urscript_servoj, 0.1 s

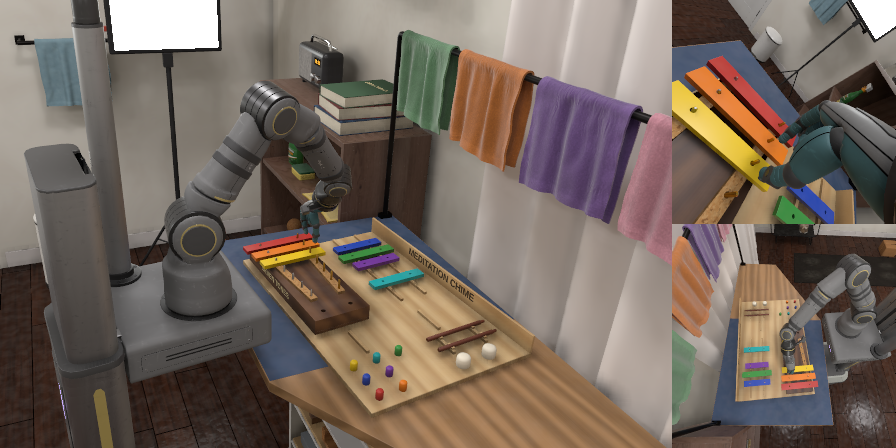R joints 10 28 28 114 41 37 -109, 413 198 121, 3 1 -100, 1 100 1, 22, tips 13 15 105, 13 64 106, 5 37 59. Torso joints 580. Base. Camera -250 -1035 838, 46 77 -44, 87 -49 4
servoj([0.1810, 0.4965, 0.4804, 1.9852, 0.7141, 0.6462, -1.9090])
rq_move(184)
set_thumb([0.013, 0.015, 0.105])
set_index([0.013, 0.064, 0.106])
set_middle([0.005, 0.037, 0.059])
set_torso([0.580])
set_base([0.000, 0.000, 0.0000])

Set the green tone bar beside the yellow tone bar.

servoj([0.1161, 0.6533, 0.4074, 1.7052, 0.6028, 0.7206, -1.8318])
rq_move(188)
set_thumb([0.013, 0.016, 0.105])
set_index([0.013, 0.062, 0.105])
set_middle([0.005, 0.037, 0.062])
set_base([0.000, 0.000, 0.0001])
